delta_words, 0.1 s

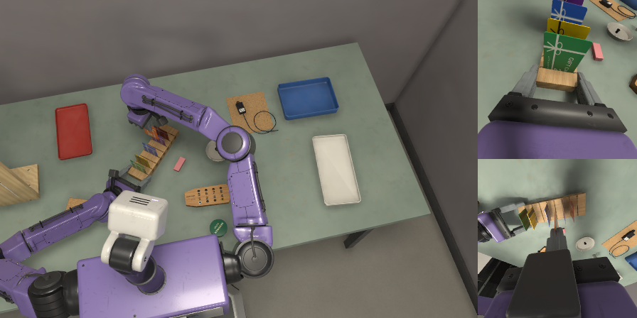R -269 1245 682, 0 100 1, 47 -1 88, 0. L -324 1414 579, 41 50 76, 88 0 -47, 70. Base. Camera 1438, 2 91 41, 100 -2 0

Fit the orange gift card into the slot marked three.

R left 21 down 28 near 41 tipaway 0 L right 0 tipaway 0 close 12 B500500500
